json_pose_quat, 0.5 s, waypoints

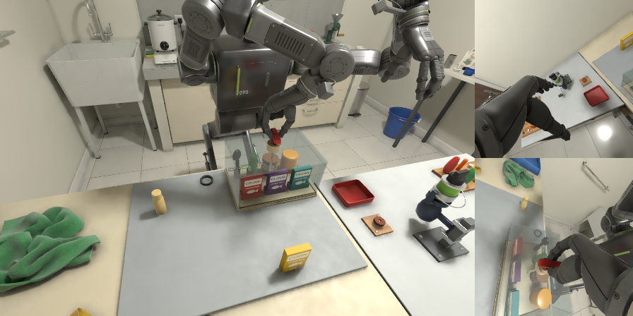R 421 -59 207, 0 1 -100, -53 -85 0, 11, tips 11 34 124, 24 58 125, 11 62 126, -10 43 56, -22 42 51. L 465 274 326, 0 0 -100, -100 0 0, 96, tips 15 12 123, 21 -106 124, 4 -106 125, -13 -107 122, -28 -104 102. Base. Camera 887 -328 550, -73 25 -64, 31 95 2
{"right": {"position": [0.421, -0.059, 0.207], "rotation": [0.003, -0.961, 0.278, 0.002], "gripper": 0.011, "thumb": [0.011, 0.034, 0.124], "index": [0.024, 0.058, 0.125], "middle": [0.011, 0.062, 0.126], "ring": [-0.010, 0.043, 0.056], "little": [-0.022, 0.042, 0.051]}, "left": {"position": [0.465, 0.274, 0.326], "rotation": [0.001, 0.707, -0.707, 0.001], "gripper": 0.096, "thumb": [0.015, 0.012, 0.123], "index": [0.021, -0.106, 0.124], "middle": [0.004, -0.106, 0.125], "ring": [-0.013, -0.107, 0.122], "little": [-0.028, -0.104, 0.102]}, "base": [0.000, 0.000, 0.000]}

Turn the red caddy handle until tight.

{"right": {"position": [0.421, -0.058, 0.208], "rotation": [0.003, -0.945, 0.328, 0.001], "gripper": 0.000, "thumb": [0.027, 0.068, 0.107], "index": [0.021, 0.045, 0.119], "middle": [0.005, 0.040, 0.114], "little": [-0.021, 0.042, 0.051]}, "left": {"position": [0.465, 0.275, 0.326]}}
